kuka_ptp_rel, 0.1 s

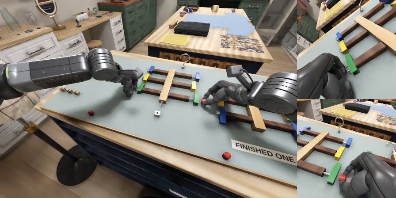R joints 75 57 -56 123 57 -71 82, 516 -158 35, 9 48 -87, 98 -18 0, 5, tips 16 32 124, 17 59 125, 7 46 63, -10 43 56, -22 41 51. L joints 109 47 -96 110 66 -64 60, 549 146 16, 0 -6 -100, -98 18 -1, 8, tips 18 -31 107, 18 -64 108, 7 -44 74, -10 -40 66, -22 -39 59. Torso joints 186. Base. Camera 159 12 390, 69 11 -72, 14 -99 -2

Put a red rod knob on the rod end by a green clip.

R: PTP_REL {A1 -0.56, A2 0.08, A3 0.22, A4 -0.03, A5 0.19, A6 0.83, A7 0.39}
R: GRIP(0.0)
L: GRIP(8.1)
